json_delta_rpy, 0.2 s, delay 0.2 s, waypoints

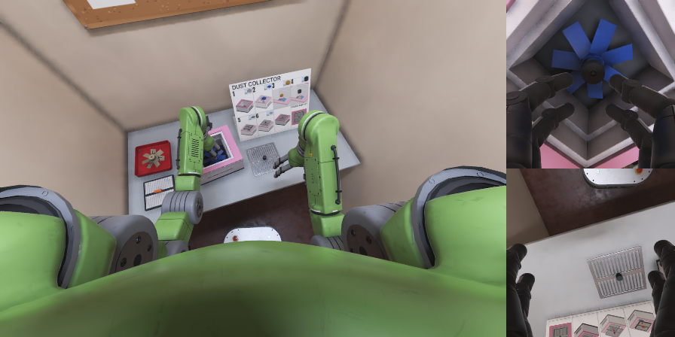R 347 -175 1032, 0 0 -100, 0 100 0, 126, tips 18 -74 147, 18 74 147, -18 74 147, -18 -74 147. L 508 192 902, 0 0 -100, -35 -93 0, 36, tips 19 26 146, 18 -26 147, -18 -26 147, -18 25 147. Base. Camera 93 -3 1624, 41 -2 -91, -5 -100 0

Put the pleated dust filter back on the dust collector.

{"right": {"position": {"x": -0.1, "y": -0.4, "z": 0.0}, "rotation": {"roll": 0.0, "pitch": -0.1, "yaw": 0.0}}, "left": {"position": {"x": -9.1, "y": 14.5, "z": 60.4}, "rotation": {"roll": 0.1, "pitch": 0.2, "yaw": 21.2}, "thumb": {"thumb_x": 0.0, "thumb_y": -0.2, "thumb_z": 0.0}, "index": {"index_x": 0.0, "index_y": -0.1, "index_z": -0.1}, "middle": {"middle_x": 0.0, "middle_y": -0.5, "middle_z": 0.1}, "ring": {"ring_x": 0.0, "ring_y": -0.5, "ring_z": -0.4}}}
